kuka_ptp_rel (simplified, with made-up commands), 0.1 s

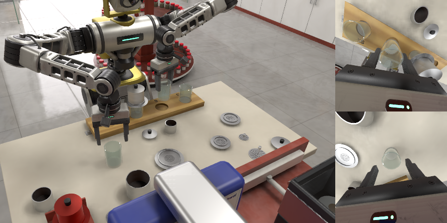R joints 114 45 -116 95 -74 80 -121, 476 -238 106, 1 0 -100, -27 -96 0, 76. L joints 128 25 -111 126 -63 69 -75, 293 60 133, 0 1 -100, 26 -97 -1, 57. Torso joints 320. Base. Camera 1175 -475 737, -69 44 -58, 51 86 4

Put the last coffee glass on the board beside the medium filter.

R: PTP_REL {A1 -0.12, A2 0.01, A3 -0.05, A4 -0.04, A5 -0.06, A6 -0.13, A7 -0.05}
L: PTP_REL {A1 -1.13, A2 -0.82, A3 -1.28, A4 0.38, A5 -1.99, A6 -1.49, A7 1.12}
L: GRIP(46.9)
SET_torso({t1 0.9})
